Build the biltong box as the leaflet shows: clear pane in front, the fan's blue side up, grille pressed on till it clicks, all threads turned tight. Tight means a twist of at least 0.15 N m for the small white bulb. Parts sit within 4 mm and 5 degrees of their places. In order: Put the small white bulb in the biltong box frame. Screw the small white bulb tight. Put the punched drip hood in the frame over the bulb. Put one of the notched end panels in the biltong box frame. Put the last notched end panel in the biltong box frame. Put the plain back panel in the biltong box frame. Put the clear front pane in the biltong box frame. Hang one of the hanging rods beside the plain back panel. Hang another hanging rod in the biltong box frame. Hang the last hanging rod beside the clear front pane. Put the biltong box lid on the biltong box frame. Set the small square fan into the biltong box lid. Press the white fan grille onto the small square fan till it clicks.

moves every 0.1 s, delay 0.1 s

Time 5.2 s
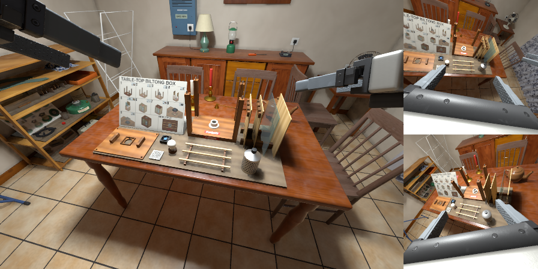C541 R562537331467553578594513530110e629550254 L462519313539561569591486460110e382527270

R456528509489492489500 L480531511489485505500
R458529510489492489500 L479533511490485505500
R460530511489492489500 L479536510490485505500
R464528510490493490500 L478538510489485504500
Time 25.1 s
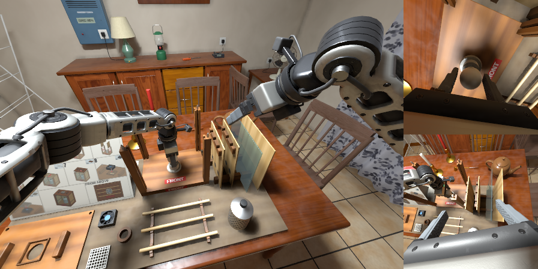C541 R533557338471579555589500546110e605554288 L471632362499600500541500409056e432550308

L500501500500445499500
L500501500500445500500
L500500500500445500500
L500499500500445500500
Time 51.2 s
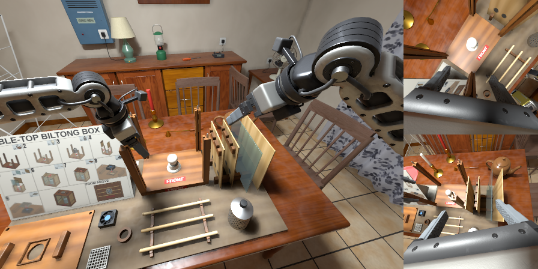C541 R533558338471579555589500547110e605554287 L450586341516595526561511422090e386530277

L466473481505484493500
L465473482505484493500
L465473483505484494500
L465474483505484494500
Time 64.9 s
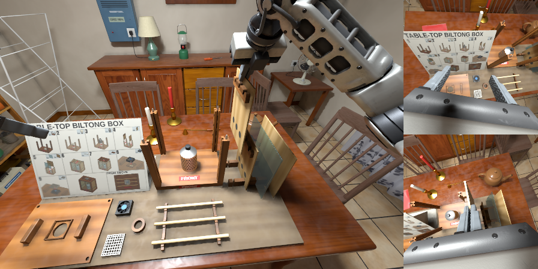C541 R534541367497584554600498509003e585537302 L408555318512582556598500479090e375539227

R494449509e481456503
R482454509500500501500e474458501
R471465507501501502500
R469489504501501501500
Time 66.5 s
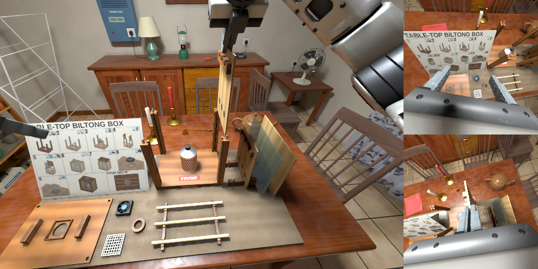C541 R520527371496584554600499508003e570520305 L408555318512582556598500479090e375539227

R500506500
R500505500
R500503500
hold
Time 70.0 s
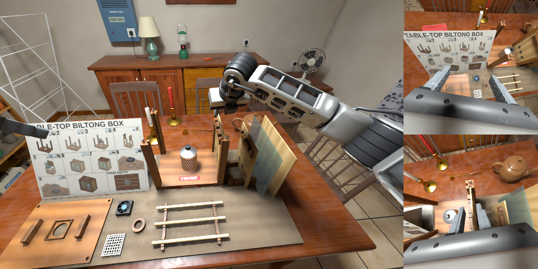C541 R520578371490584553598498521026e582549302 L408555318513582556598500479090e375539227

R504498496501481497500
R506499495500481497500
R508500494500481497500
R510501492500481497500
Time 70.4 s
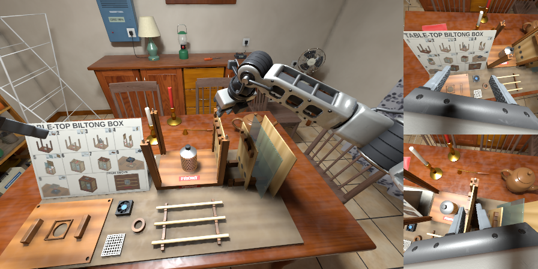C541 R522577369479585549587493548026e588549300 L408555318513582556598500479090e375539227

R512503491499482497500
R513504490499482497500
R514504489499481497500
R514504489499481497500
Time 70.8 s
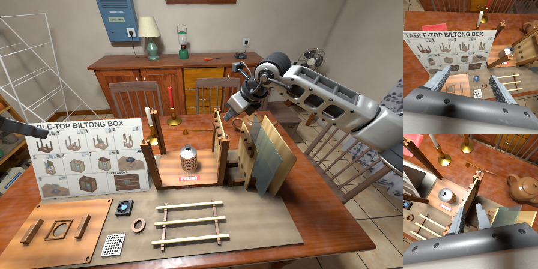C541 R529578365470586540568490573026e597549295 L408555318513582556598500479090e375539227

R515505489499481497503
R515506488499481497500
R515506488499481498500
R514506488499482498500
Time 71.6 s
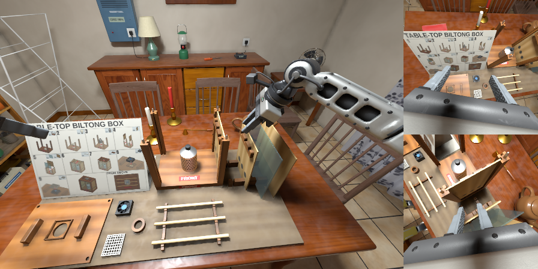C541 R540583355460590519521488597029e605550290 L408555318513582556598500479090e375539227

R513504489499481497500
R512504490499481498500
R513503490499481498500
R514503489499482497500
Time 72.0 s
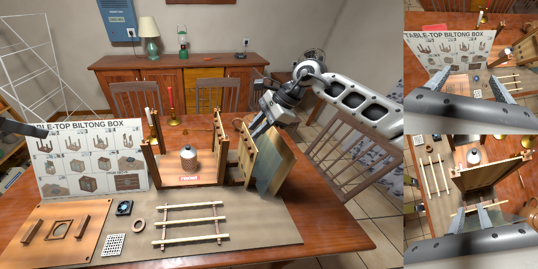C541 R546584351460591507492489599029e606549288 L408555318512582556598500479090e375539227

R514502489499482497500
R515502489499481497500
R516501489499481498500
R518500489499481498500
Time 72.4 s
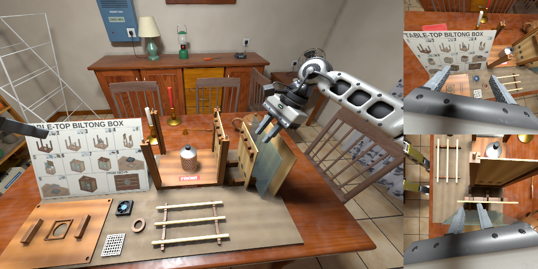C541 R553585346464593493461491592029e608548288 L408555318512582556598500479090e375539227

R519499488499481497500
R521498487499481497500
R524497486499481498500
R527496485499481498500
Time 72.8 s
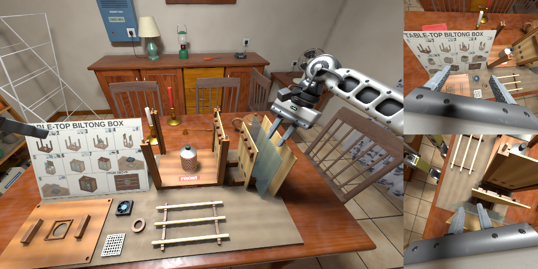C541 R561585341469594484439494579029e609547287 L408555318513582556598500479090e375539227

R530494484498481497500e510489492
R533492483498482497500e513482490
R537491481498482497500e516476486
R540490480498481498500e516475484
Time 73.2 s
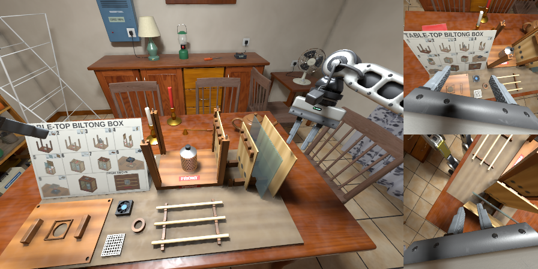C541 R577581332480594474417499556029e615540281 L408555318513582556598500479090e375539227

R543491479498481498500e516479482
R546494479498481497500e514484481
R536497483498485498500e510491486
R517499492e504495494
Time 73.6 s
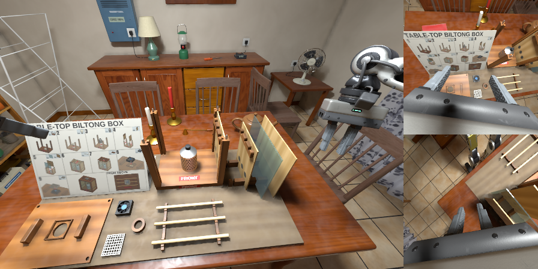C541 R593579325490594468406502535029e621534275 L408555318513582556598500479090e375540227

Re501499498
hold
hold
B500500505
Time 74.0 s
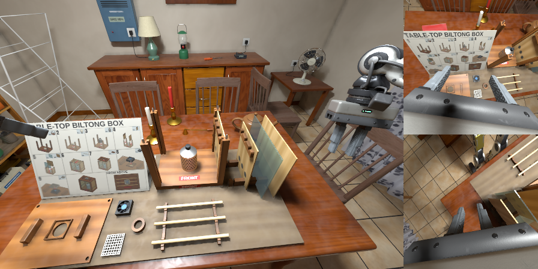C541 R595578324491594467405502532029e622532273 L408555318513582556598500479090e375539227

B501500517
B502500529
R499500501 L499500500 B502500530
B501500518
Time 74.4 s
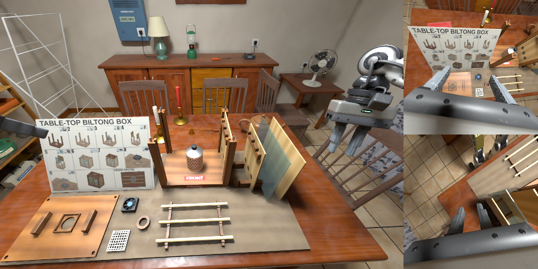C541 R595578324491594467405502532029e622532272 L408555318512582556598500479090e375539229

R501500499 L501500500
B500500501
B501500502
B501500505
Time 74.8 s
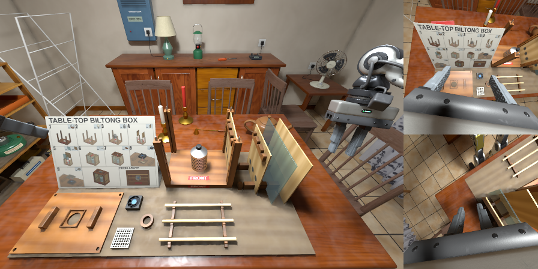C541 R595578324491594467405502532029e622532273 L408555318512582556598500479090e374539227

B500500506
B500500508
B501500509
B501500511
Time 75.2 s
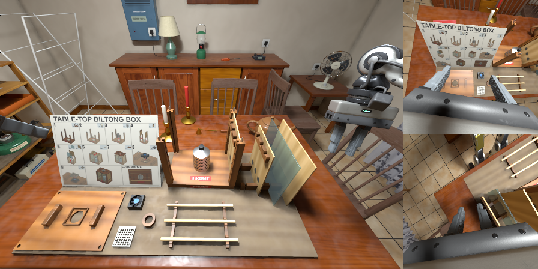C541 R595578324491594467405502532029e622532273 L408555318512582556598500479090e375539228

B501500512
R500500500 B501500513
B501500514
B501500515
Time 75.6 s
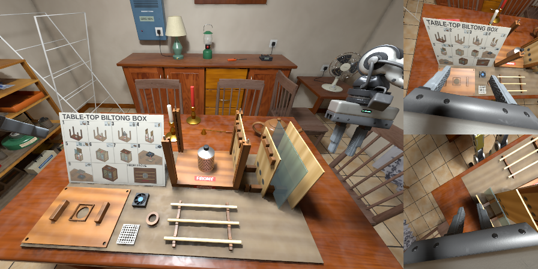C541 R595578324491594467405502532029e622532273 L408555318512582556598500479090e375539228

B501500515
B501500516
B501500517
B501500517
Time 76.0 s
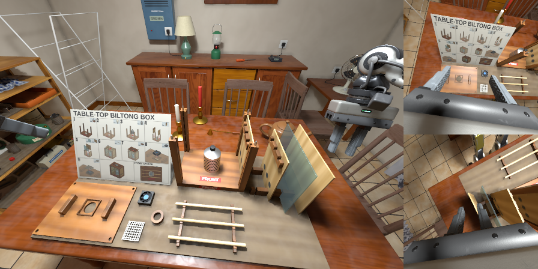C541 R595578324491594467405502532029e622532273 L408555318512582556598500479090e375539228

B501500517
B501500518
B501500518
B501500518
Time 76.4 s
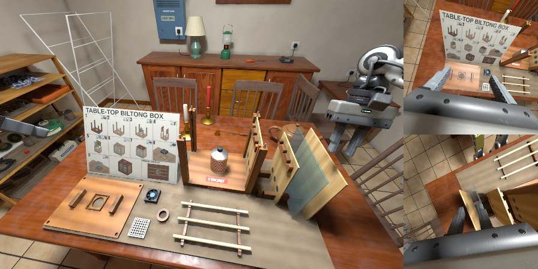C541 R595578324491594467405502532029e622532273 L408555318512582556598500479090e375539228

B501500517
B501500517
B501500516
B501500516
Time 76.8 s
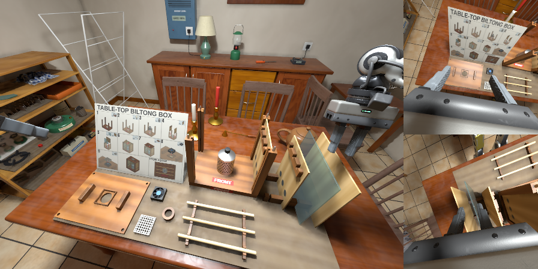C541 R595578324491594467405502532029e622532273 L408555318513582556598500479090e375539227

B501500515
B501500514
B501500513
B501500512
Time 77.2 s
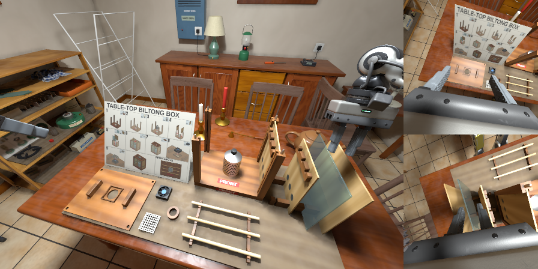C541 R595578324491594467405502532029e622532273 L408555318513582556598500479090e375539227

B501500511
B501500509
B501500508
B500500507
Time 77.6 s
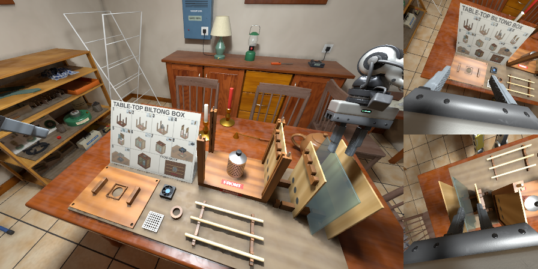C541 R595578324491594467405502532029e622532273 L408555318513582556598500479090e375539227

B500500506
hold
B500500502
hold
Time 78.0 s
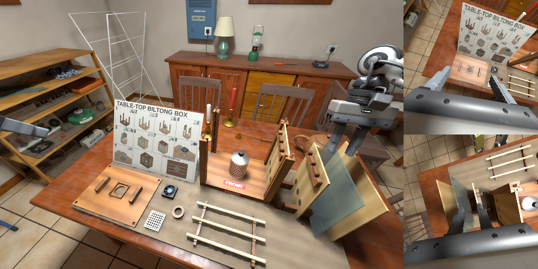C541 R595578324491594467405502532029e622532273 L408555318513582556598500479090e375539227

hold
hold
hold
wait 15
R496506505500499500500
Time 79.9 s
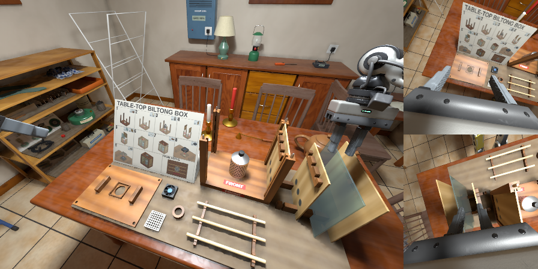C541 R595578324491594467405502532029e622532273 L408555318512582556598500479090e375539227

R492512509500498499500
R492515510500497499500
R495516508
R497518504500499500500
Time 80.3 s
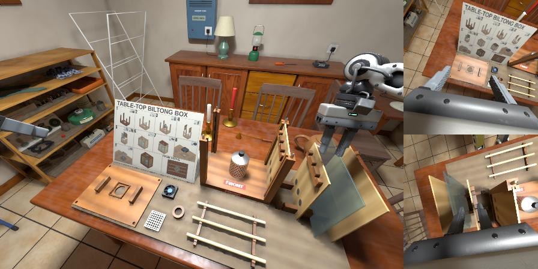C541 R593583327493594467404503529029e620533277 L408555318512582556598500479090e375539227

R499520501
R501522500
R501522499
R501514500
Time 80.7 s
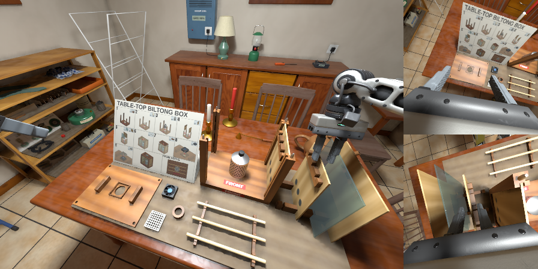C541 R592593328493594466404503528029e619537278 L408555318512582556598500479090e375539227

R500505500
hold
R500500500500500500471
hold
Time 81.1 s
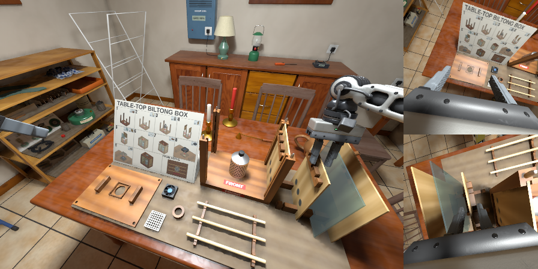C541 R592595328493594466404503528028e619538278 L408555318512582556598500479090e375539227

hold
hold
R500496500
R499477500
R498459500500501500500
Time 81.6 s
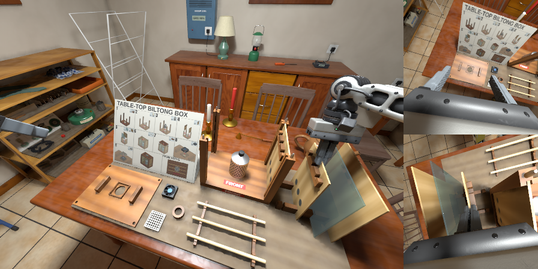C541 R592594328493594466404503528003e618538278 L408555318512582556598500479090e375539227

R496462498500507500500
R493477496500514500500
R491486494500518500500
R489489493500519500500
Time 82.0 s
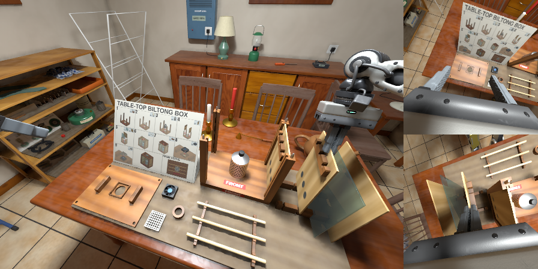C541 R591580327490594468408503538003e620533277 L408555318512582556598500479090e375539227

R487490492501518500500
R487490492500518500500
R487490492500519501500e506495490
R487490492500519500500e506494490
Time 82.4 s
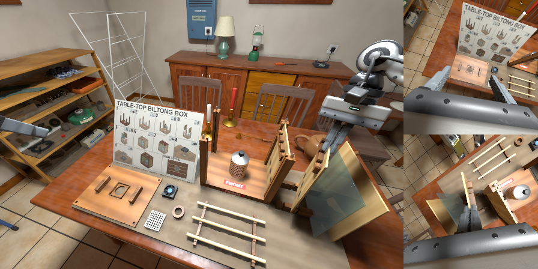C541 R585576324482594472422503562003e622533273 L408555318513582556598500479090e375539227

R486491492500518500500
R485491493501518500500
R486490494501519500500
R485490494500519500500
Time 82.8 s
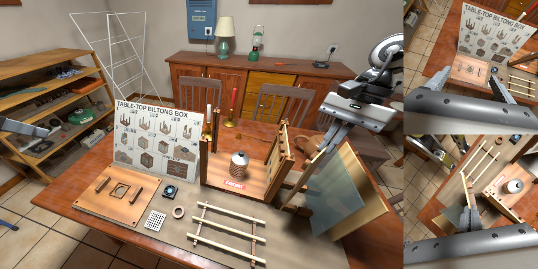C541 R579571320474595480445503584003e625531267 L408555318512582556598500479090e375539227

R485490494500518500500
R485490495500518500500
R485490496500519501500
R485490497500519501500
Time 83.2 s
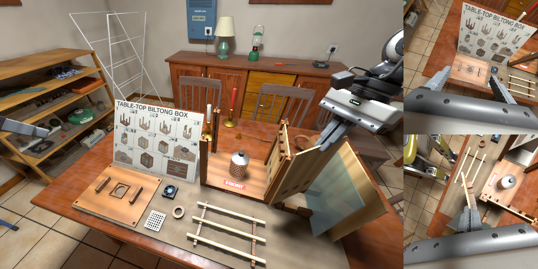C541 R572567318470595488471503596003e627530264 L408555318512582556598500479090e375539227

R484489498500518500500
R483489500500518500500
R483489501501519500500
R483488502501519500500
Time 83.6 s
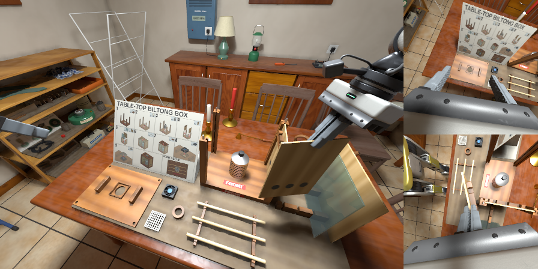C541 R565563317467594497498502600003e627528264 L408555318512582556598500479090e375539227

R483488504500518500500e496490506
R482487508500518500500
R481487510500519500500
R481486512501519500500
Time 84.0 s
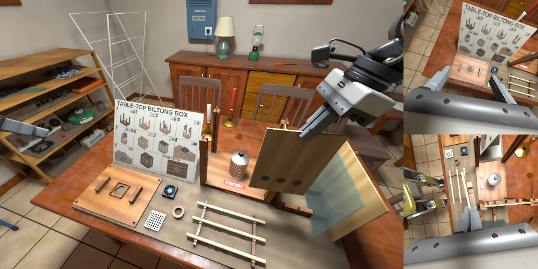C541 R558558319468595506522502597003e625525267 L408555318512582556598500479090e375539227

R481485513501518500500
R480484516501518500500
R479484518500519500500
R480484520500519500500
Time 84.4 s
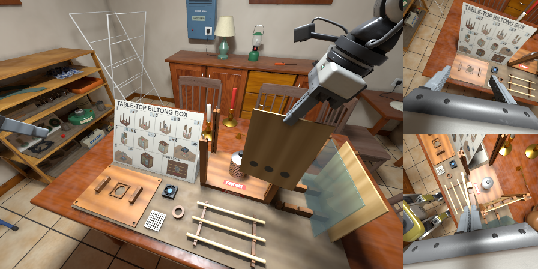C541 R550551325471595515548501588003e620521274 L408555318512582556598500479090e375539227

R480483522501519501500
R479483523501519500500
R479482523501518500500
R480482524501518500500
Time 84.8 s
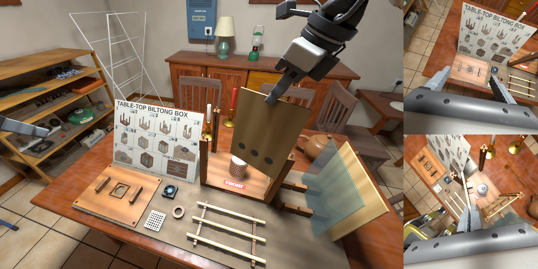C541 R541544334476594523571501570003e611514283 L408555318512582556598500479090e375539227

R480481524501519500500e471480515
R480482523500519500500e468479514
R480482523501518500500
R481482522501518500500
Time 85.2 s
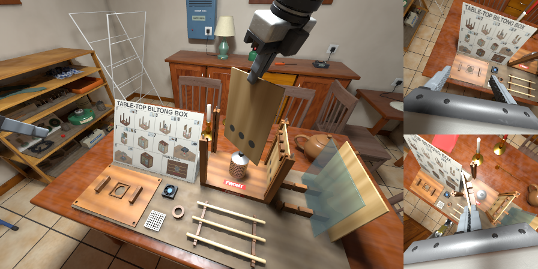C541 R532536344484594529588501548003e598506290 L408555318512582556598500479090e375539227

R482482522501518500500
R482482521501519500500
R482483520501519500500
R483483520501518500500
